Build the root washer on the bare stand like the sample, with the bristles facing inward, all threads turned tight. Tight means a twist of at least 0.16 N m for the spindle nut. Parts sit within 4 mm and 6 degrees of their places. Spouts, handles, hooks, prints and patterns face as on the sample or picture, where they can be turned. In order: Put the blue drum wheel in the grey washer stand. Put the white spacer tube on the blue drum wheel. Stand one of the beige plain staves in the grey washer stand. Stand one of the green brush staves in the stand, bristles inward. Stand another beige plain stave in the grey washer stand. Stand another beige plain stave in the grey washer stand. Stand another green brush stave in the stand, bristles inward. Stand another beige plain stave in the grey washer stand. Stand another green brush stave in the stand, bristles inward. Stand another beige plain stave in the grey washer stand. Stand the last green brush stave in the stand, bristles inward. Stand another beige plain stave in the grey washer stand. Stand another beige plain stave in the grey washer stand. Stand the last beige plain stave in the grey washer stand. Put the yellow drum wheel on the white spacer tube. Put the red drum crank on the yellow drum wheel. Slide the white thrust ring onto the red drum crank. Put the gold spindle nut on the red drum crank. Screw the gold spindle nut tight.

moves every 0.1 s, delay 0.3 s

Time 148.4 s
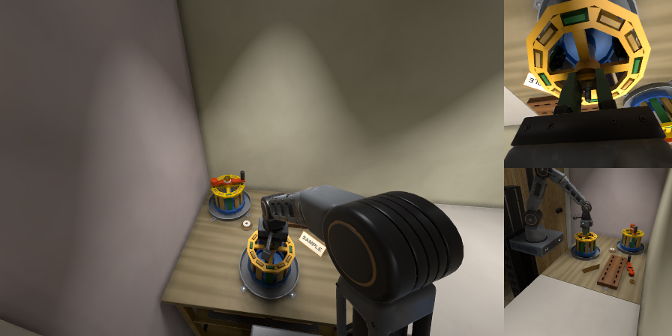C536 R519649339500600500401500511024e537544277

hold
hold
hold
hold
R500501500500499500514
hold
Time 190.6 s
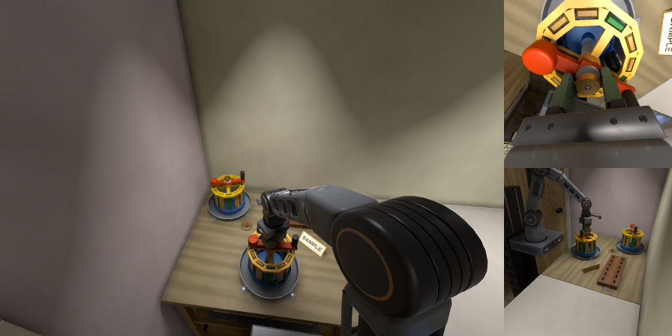C536 R518644339500600501584500555042e538543273

R500500500500469500500
R500500500500452500500
R500500500500445500500
R500500500500443500500
R500500500500442500500
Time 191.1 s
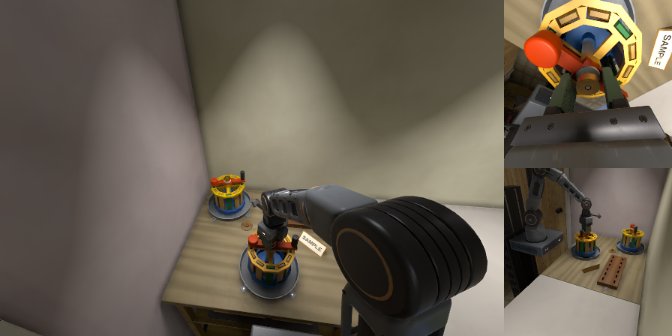C536 R518644339500600500565500576042e538543273

R500500500500442500500
R500500500500442500500
R500500500500443500500
R501500500500442500500
R501500500500442500500
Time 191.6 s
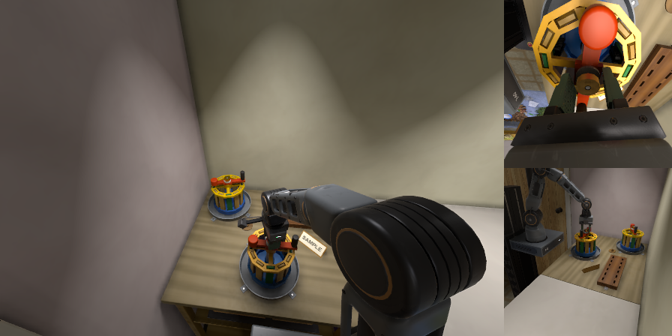C536 R518644339500600500468500595042e538543274

R500500500500442500500
R500500500500443500500
R500500500500442500500
R500500500500442500500
R500500500500442500500
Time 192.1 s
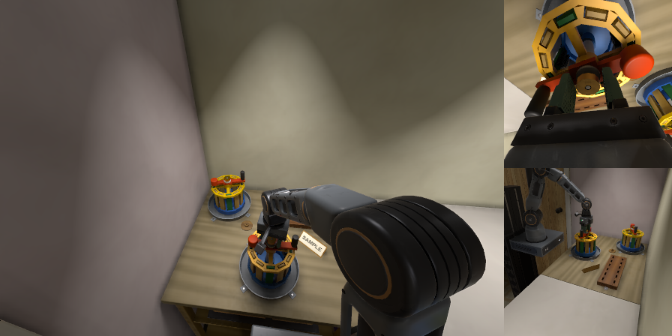C536 R518644339500600500402500520042e538543274

R500500500500443500500
R500500500500443500500
R500500500500443500500
R500500500501442500500
R500500500501442500500
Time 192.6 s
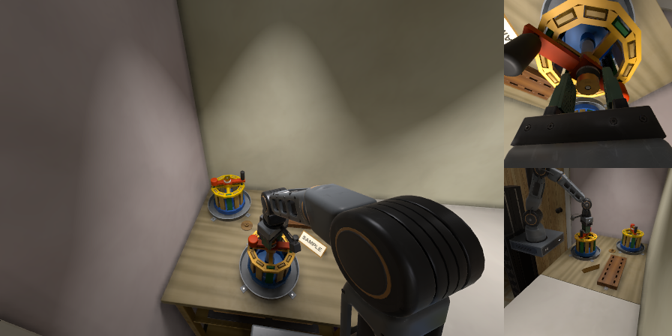C536 R518644339500600500433500426042e538543274

R500499500500442500500
R500500500500442500500
R500500500500442500500
R500500500500442500500
R500500500500442500500
